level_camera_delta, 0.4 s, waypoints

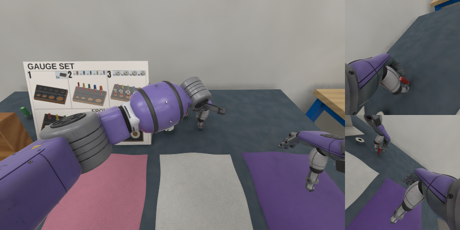R 320 364 222, 0 100 0, 0 0 100, 96, tips 15 -12 123, 21 106 124, 4 106 125, -13 107 122. L 116 431 447, 0 100 0, -41 0 -91, 30, tips 15 -25 124, 21 -70 126, 4 -71 125, -12 -71 122. Base. Head 0 41. Camera 1298, 0 66 75, 100 0 0

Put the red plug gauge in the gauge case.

L500499500500500500492t500496500i500505500m500505500r500505500 B500500500
